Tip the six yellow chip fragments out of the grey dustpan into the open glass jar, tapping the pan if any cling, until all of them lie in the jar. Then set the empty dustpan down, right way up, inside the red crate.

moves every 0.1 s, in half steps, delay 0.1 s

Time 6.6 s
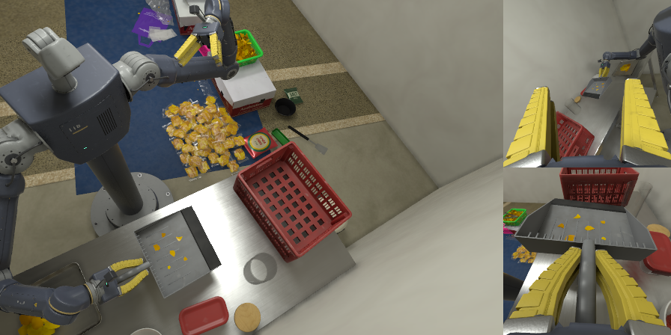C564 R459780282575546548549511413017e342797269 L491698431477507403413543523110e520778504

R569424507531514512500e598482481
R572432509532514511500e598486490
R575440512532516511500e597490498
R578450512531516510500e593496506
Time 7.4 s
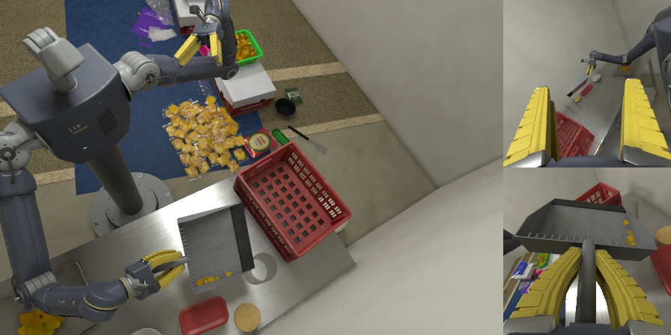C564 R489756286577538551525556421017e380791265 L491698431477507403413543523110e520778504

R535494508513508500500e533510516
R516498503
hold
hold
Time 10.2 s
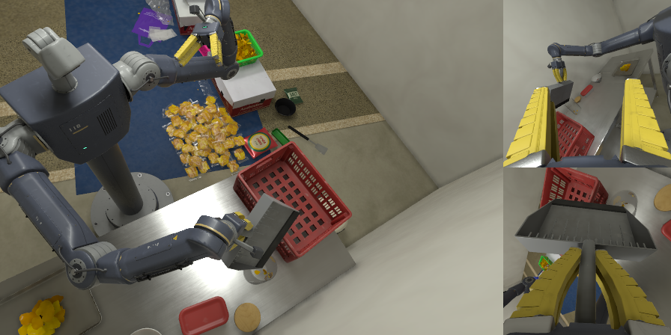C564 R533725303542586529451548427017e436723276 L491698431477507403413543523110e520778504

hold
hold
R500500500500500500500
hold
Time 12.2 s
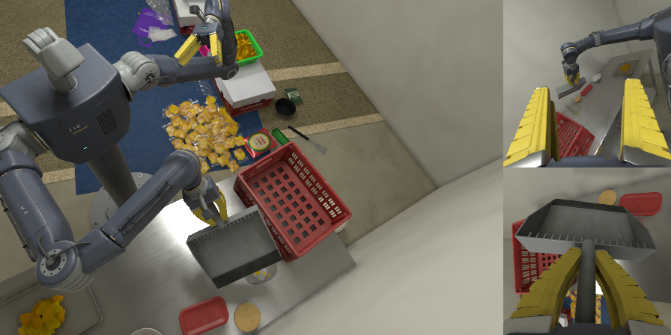C564 R515739315547581465413536466017e428704273 L491698431477507403413543523110e520778504

R461570523485536503500e531446554
R463572524485534506500e541450564
R463574524484534507500e547460572
R464576519485534509500e553486568
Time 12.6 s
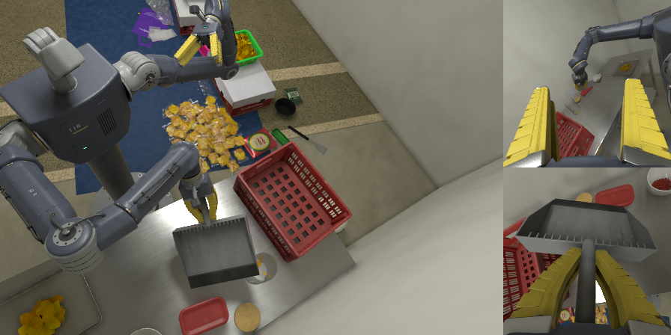C564 R507754320533578446406531486017e434693283 L491698431477507403413543523110e520778504

R464578519487534510500
R464578519488534511500
R465578521489534514500
R466576519490534515500
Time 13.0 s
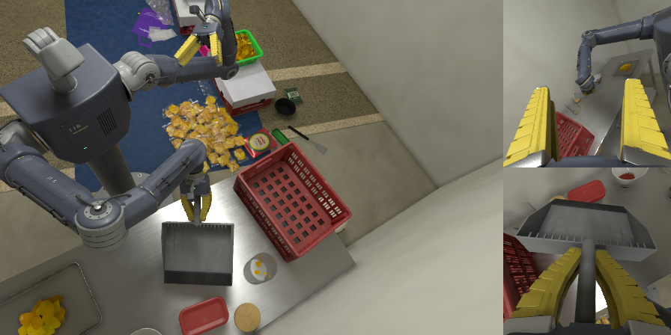C564 R499770324512574434403523508017e445694296 L491698431477507403413543523110e520778504

R468576518492532517500
R470570515495530519500
R474568513495530522500
R481566508499526520500
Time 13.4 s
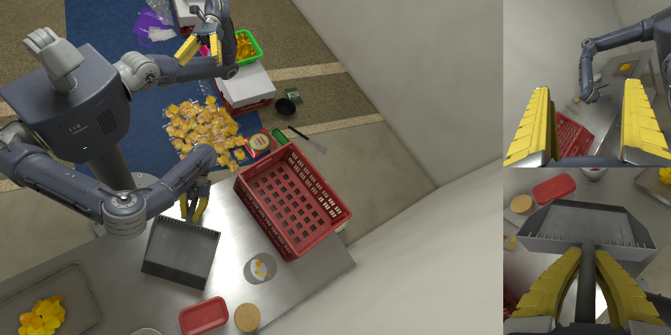C564 R493786327486571431405510530017e454704305 L491698431477507403413543523110e520778504

R488568506502520517500
R495572503502510510500
R499578507502502504500
R504580514504500498500
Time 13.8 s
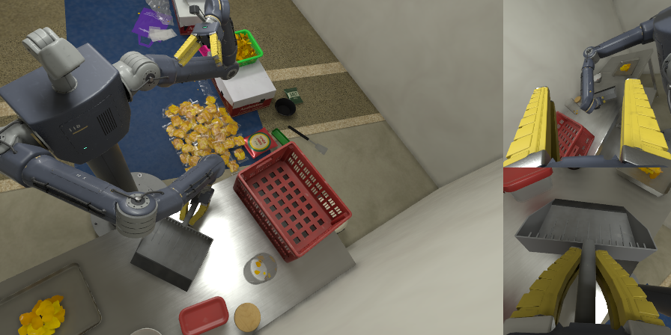C564 R491801328470570435409500542017e459717309 L491698431477507403413543523110e520778504

R509578520505500497500
R509564520508500496500
R506546512507500498528
R502522504
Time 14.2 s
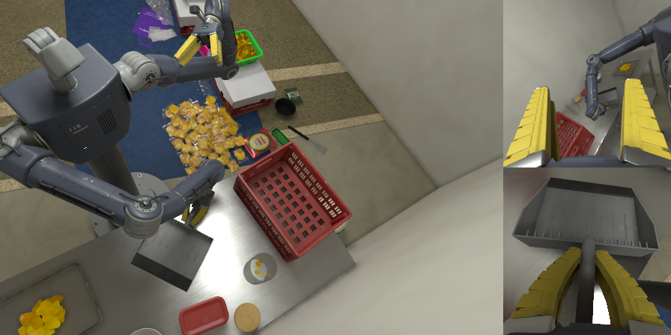C564 R492815332471573438409500542018e461730311 L491698431477507403413543523110e520778504

R502508501
R500506500
hold
hold
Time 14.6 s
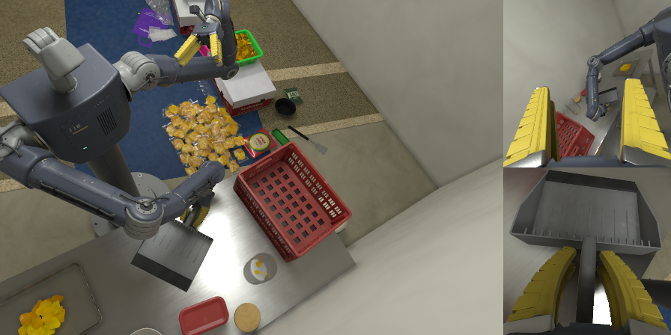C564 R492817332471573438409500542045e461733311 L491698431477507403413543523110e520778504

hold
hold
R502480504
R501458508500498500500 L501502498
R496430512e498450496 L508512491504504501500
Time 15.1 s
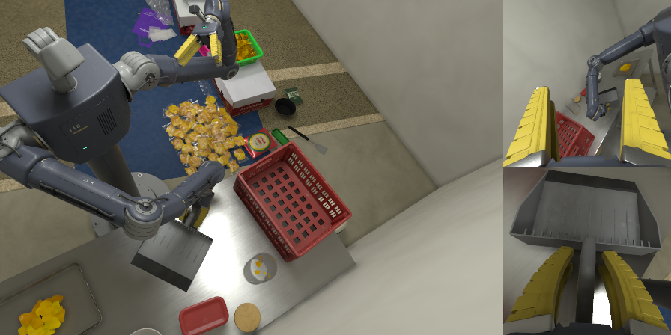C564 R493816332471573438409500542047e460732311 L491698431477507403413543523110e520778504

R486412511500496500500 L516526477509508502500
R466402504500494500500 L527546457515512504500
R445402494500492500500 L534564442521514506500
R427414482499490502500 L534576432523516506500
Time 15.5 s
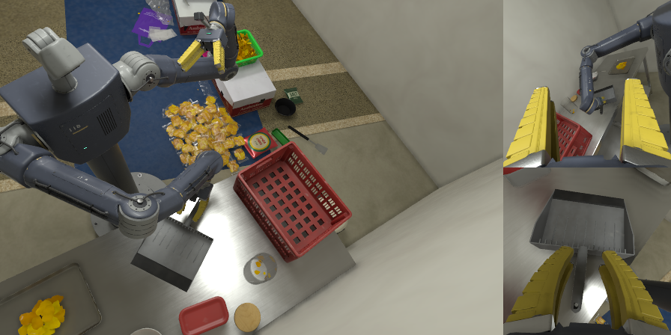C564 R489799334474574437408500539047e459719309 L494704427472512405414540530110e519780504

R413428474499488502500 L531582427522516505500
R403442468500488503500e450432447 L524584422521512506500
R399452462500488503500 L519584420519510505500
R402460462500488503500 L513584420519506505500
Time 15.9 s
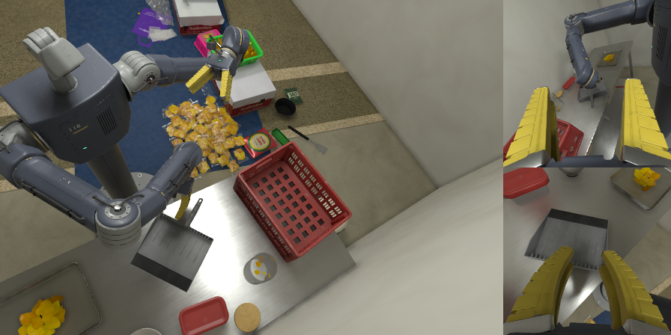C564 R472784330480574435405501531047e450703298 L500720412460524411417531546110e518782504

R409468463499488502500 L509584419516504505500
R429478471499492502500 L503584420515502504500
R452486479499496502500 L499582419513502503500
R476494491 L496582419514500501500
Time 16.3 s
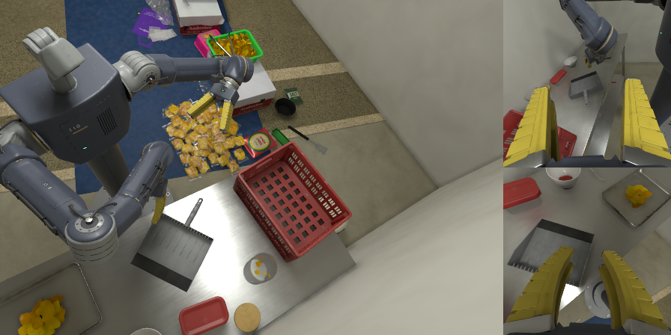C564 R454776323486573434402501522047e439695288 L502737395455533417418522553110e519781503

R493498497500500503500 L494582418514498501460
L493582420514496501460e523516449
L490582420514494501460e522526438
L489582419516492500500e520530431
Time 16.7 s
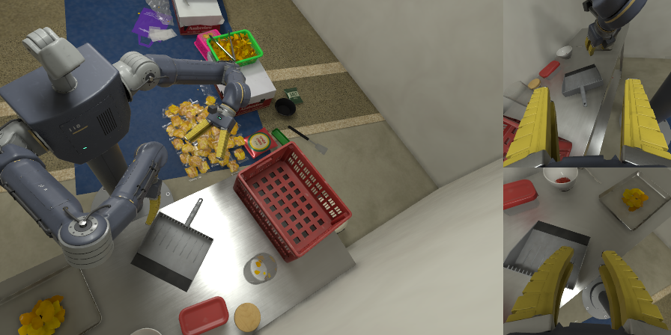C564 R451776322485573433402500521047e438695287 L500755378454540421418515555110e524782495

L489582419517492498460e519530425
L489582419517490498460e516532420
L489582419520490498461e514532416
L490584420521488496500
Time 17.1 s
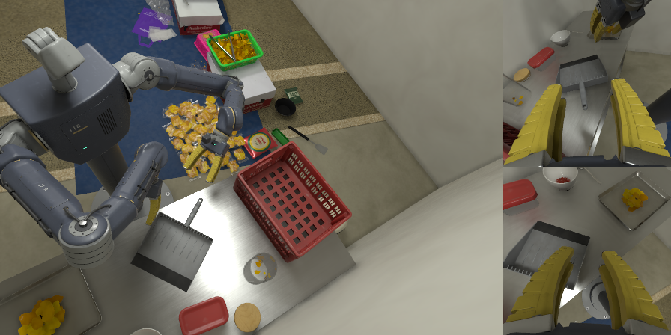C564 R451776322485573433402500521047e438695287 L497772361458549424415509553072e527789480

L493584420524488496500
L494580425524486496500
L496570432522486495500
L497554446519488495500
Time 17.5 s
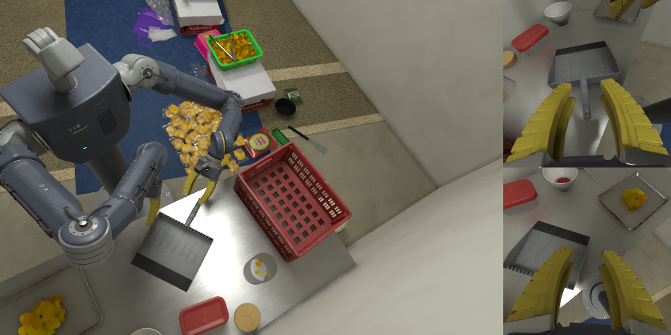C564 R451776322485573434402500521047e438695287 L495789345464561429412503547047e529794462

L499536463514492496500
L501518483507496498500
L501506496
L500500500
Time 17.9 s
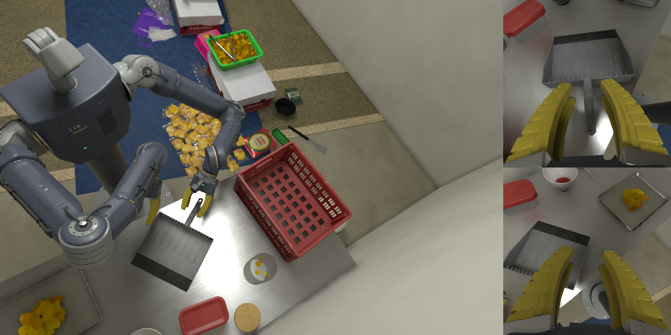C564 R451776322485573434402500521047e438695287 L495798337470569434409500542047e530796451

hold
L500502500
L499514494
L498528490
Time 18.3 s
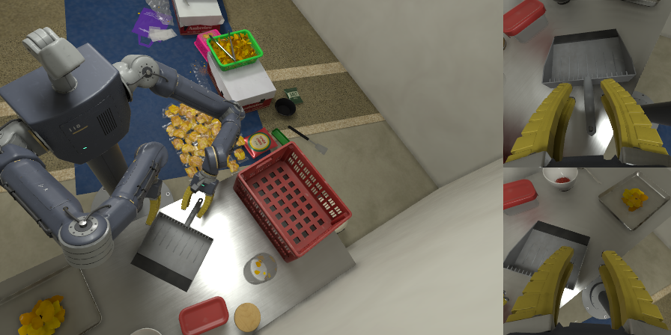C564 R451776322485573434402500521047e438695287 L495798337470569434409500542047e530796451

L494546485
L492558481
L494560479e473534496
L493554484500500500460e474532497
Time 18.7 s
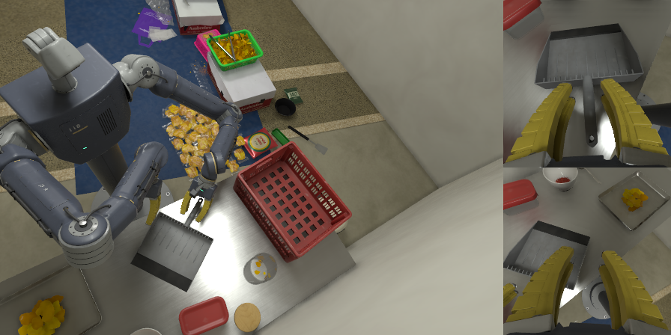C564 R451776322485573434402500521047e438695287 L494806334470569434409500542047e527800451

L496544489500500500460e480524499
L498534493500500500460
L498518496
hold
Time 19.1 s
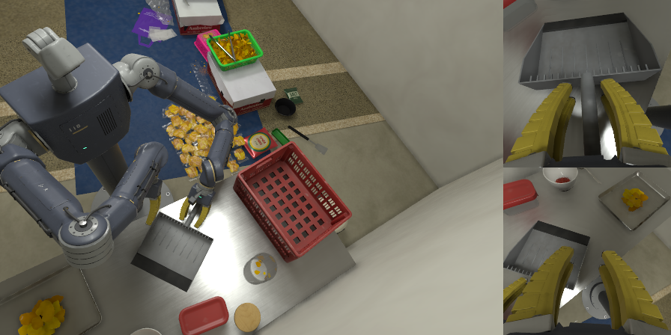C564 R451776322485573434402500521047e438695287 L493816331469569434409500542046e522805451

L500500500500500500462
hold
hold
hold
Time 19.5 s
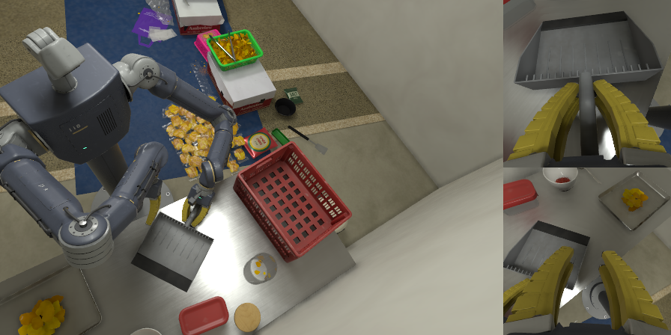C564 R451776322485573434402500521047e438695287 L493817331469569434409500542020e522806451

hold
hold
L498486496
L496466492500500500500
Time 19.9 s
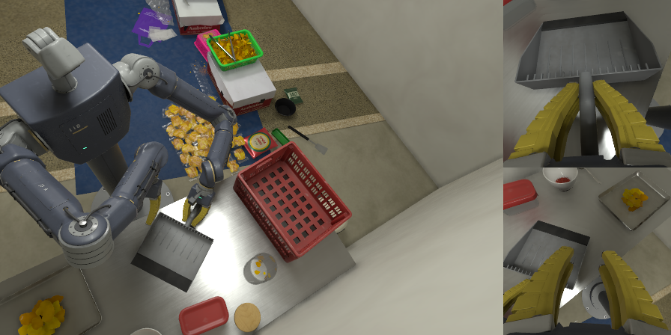C564 R451776322485573434402500521047e438695287 L493816331469569434409500542018e522805451

L494438482497500500500
L497418482494500501500
L514406496493496499500
L533402514491494498500
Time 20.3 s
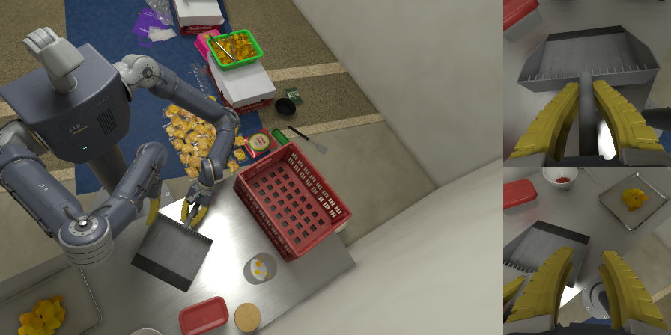C564 R451776322485573434402500521047e438695287 L492806329469568433409500542018e526802445

L548402523490490500500e527462514
L552404524493486499500
L558410527496484499500
L563414528497482497500
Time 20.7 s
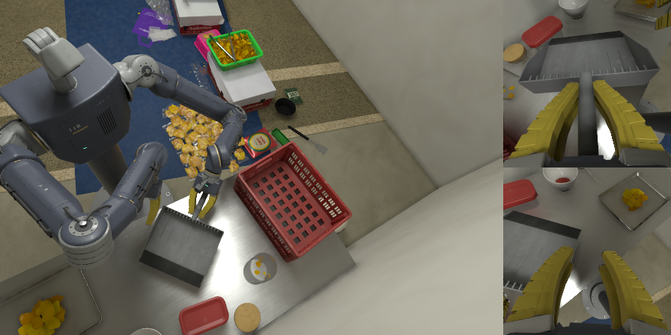C564 R451776322485573434402500521047e438695287 L500786332475565428406503535017e532792446

L568418527497478497500
L571420527498476499500
L576424530500474500500
L580428531503474500500e522446520
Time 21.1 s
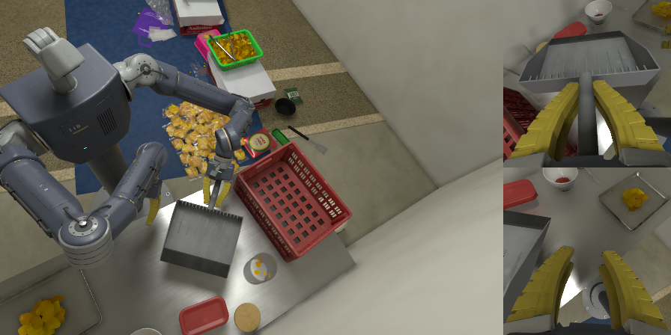C564 R451776322485573434402500521047e438695287 L514768338487565425402505521017e539780450

L582432533503472500500
L584436532504470501500
L589442536506468499500
L592448536507466501500
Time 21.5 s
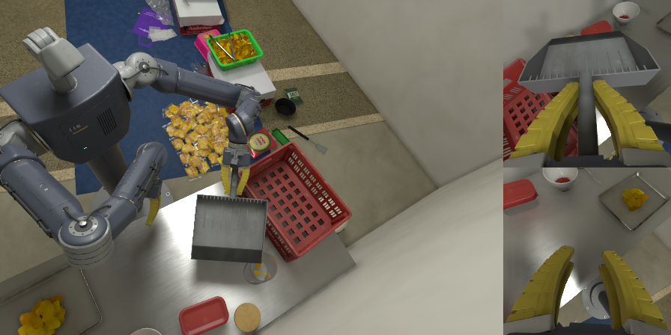C564 R451776322485573434402500521047e438695287 L531754345502568427400504501017e544768454

L594452537507466503500
L596458537507466503500
L598462538507466503500e507456513
L597470540509466505500
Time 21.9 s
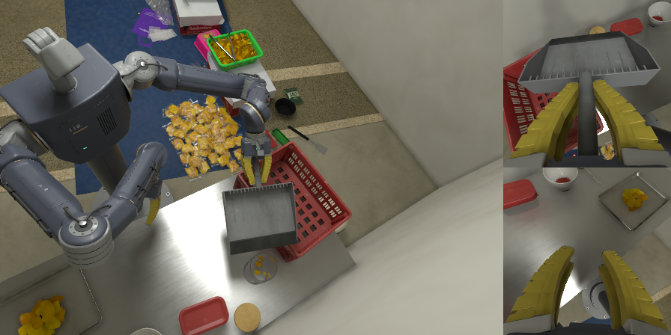C564 R451776322485573434402500521047e438695287 L551745352518573434403503477017e547755458

L599478539509466508500
L601486541509466508500
L595494541508468506500
L585502538509474505500
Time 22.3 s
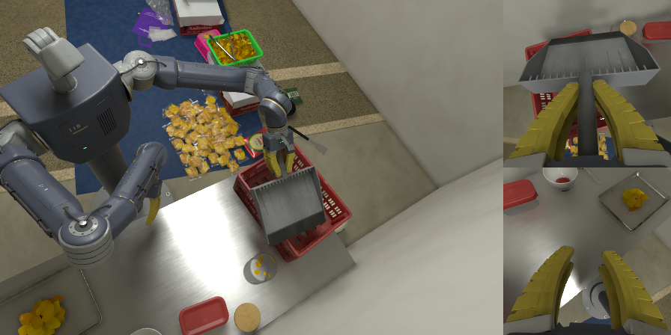C564 R451776322485573434402500521047e438695287 L571740360528579446411500455017e549746460

L563508528506482505500
L542508518503488503500
L519504508
L506502502
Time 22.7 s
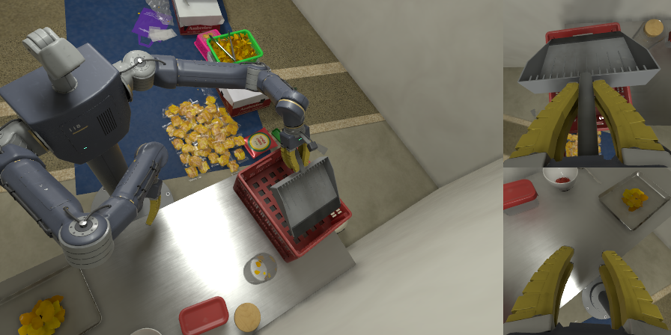C564 R451776322485573434402500521047e438695287 L586741366532583455419499442017e549741461

hold
hold
L500514497
L502534494498498499500
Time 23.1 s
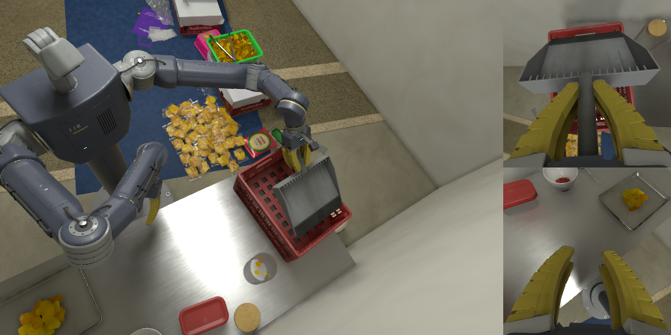C564 R451776322485573434402500521047e438695287 L586741366532583455419500442017e549742461

L505560491501498498500
L507580488
L509596486
L510604485
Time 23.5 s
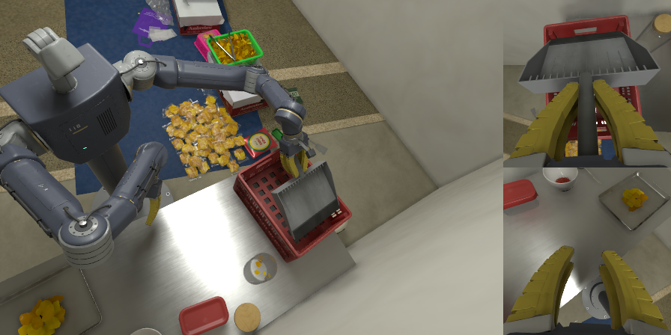C564 R451776322485573434402500521047e438695287 L587753365533584456419501441017e548748462

L510604485
L510602485
L509594489
L506584492
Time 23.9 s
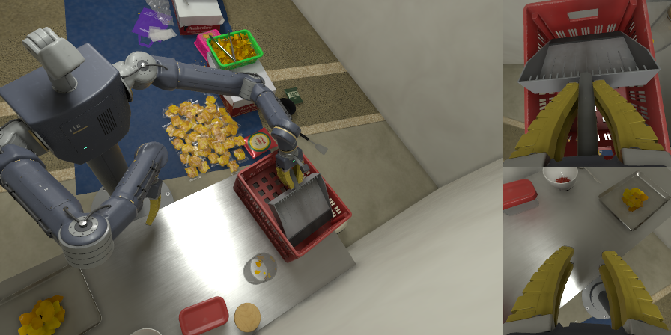C564 R451776322485573434402500521047e438695287 L590775361533583456419501441017e546760462

L499570502503498503500
L490562512509500508500e492524501
L481566526517500511500
L475576534523500516500
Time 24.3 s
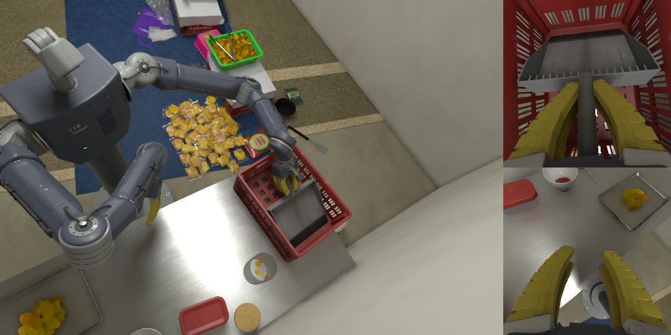C564 R451776322485573434402500521047e438695287 L589790362531585458420500441018e543767463

L475580534526500519500
L477576528525502520500
L485562519519502515500
L490544512515500510529
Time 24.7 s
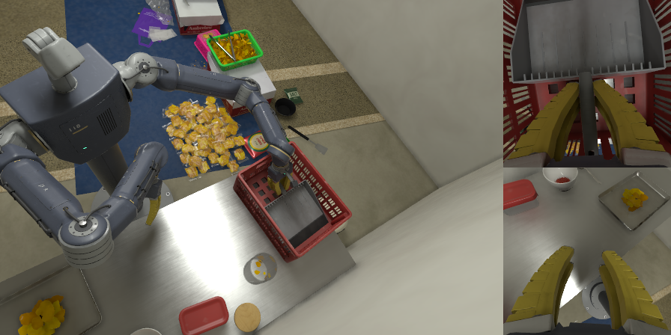C564 R451776322485573434402500521047e438695287 L585806368520594473419501441018e543768463

L495522506
L499508502505500504500
hold
hold
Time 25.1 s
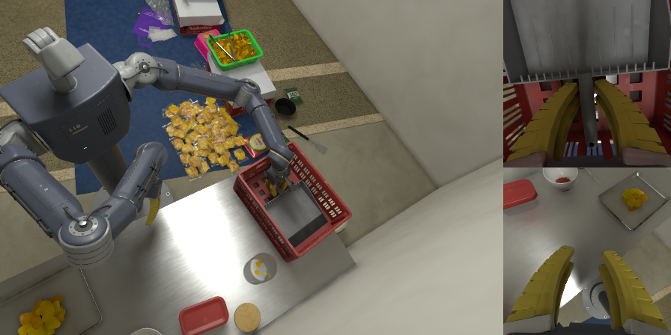C564 R451776322485573434402500521047e438695287 L584812370516596479419501441032e543769461

hold
hold
hold
L500484500
L500462500
